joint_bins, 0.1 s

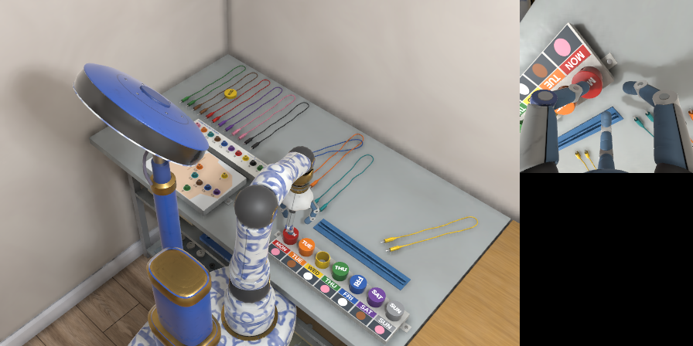R joints -41 -11 -24 130 -5 61 -2, 323 66 62, -2 -1 -100, 93 38 -2, 57, tips 0 -37 146, 31 18 146, -32 18 147. Torso joints 346. Base. Camera -616 -625 1487, 52 46 -73, 68 -74 2

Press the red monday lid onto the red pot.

128 130 127 129 129 125 126 101 128 128 128 128 128 128 128 128 128 128 128 128 128
